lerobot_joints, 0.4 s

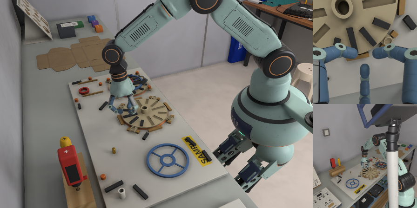R joints 15 36 83 9 58 -76, 512 -114 65, -8 12 -99, 56 83 5, 30, tips 0 -23 132, 20 12 132, -20 11 133. Torso joints 224. Base. Camera 644 650 678, -25 -76 -60, -95 32 0
{"j1.pos": 14.6, "j2.pos": 36.0, "j3.pos": 83.4, "j4.pos": 9.2, "j5.pos": 57.8, "j6.pos": -76.0, "grip.pos": 21, "thumb_x.pos": 0.0, "thumb_y.pos": -22.9, "thumb_z.pos": 132.2, "index_x.pos": 20.0, "index_y.pos": 11.7, "index_z.pos": 132.1, "middle_x.pos": -19.7, "middle_y.pos": 11.2, "middle_z.pos": 132.6, "t1.pos": 223.9, "forward.pos": 0.0, "left.pos": 0.0, "turn_left.pos": 0.0}

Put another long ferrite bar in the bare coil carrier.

{"j1.pos": 2.5, "j2.pos": 33.8, "j3.pos": 86.4, "j4.pos": 6.9, "j5.pos": 52.9, "j6.pos": -53.5, "grip.pos": 21, "thumb_x.pos": 0.0, "thumb_y.pos": -23.1, "thumb_z.pos": 132.2, "index_x.pos": 20.1, "index_y.pos": 11.8, "index_z.pos": 132.1, "middle_x.pos": -18.9, "middle_y.pos": 11.1, "middle_z.pos": 132.6, "t1.pos": 223.9, "forward.pos": -0.1, "left.pos": 0.0, "turn_left.pos": 0.0}
